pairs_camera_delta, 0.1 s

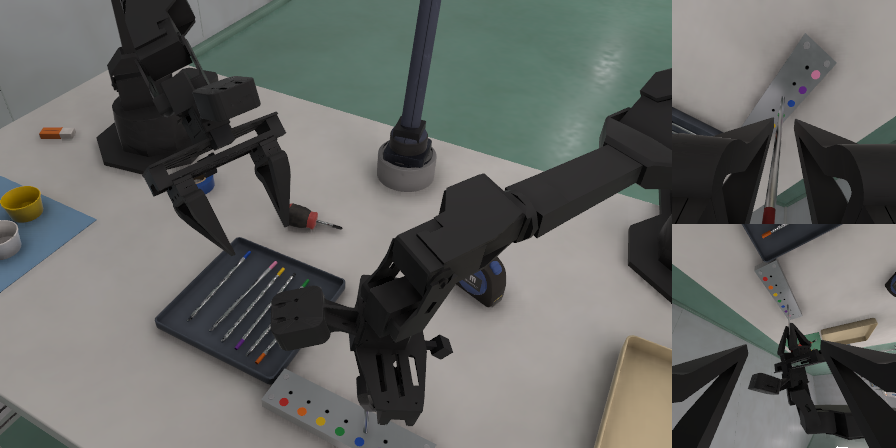R -83 6 633, 46 89 7, 77 -43 47, 66. L 34 178 623, -18 73 66, 5 68 -73, 19. Camera 637, 0 -75 -66

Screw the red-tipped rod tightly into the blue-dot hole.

R: position x=+0 y=+0 z=+0 rotation rx=+0.1 ry=+0.0 rz=+0.0 grip=-1 | L: position x=-2 y=-2 z=-1 rotation rx=-0.8 ry=-17.2 rz=-15.3
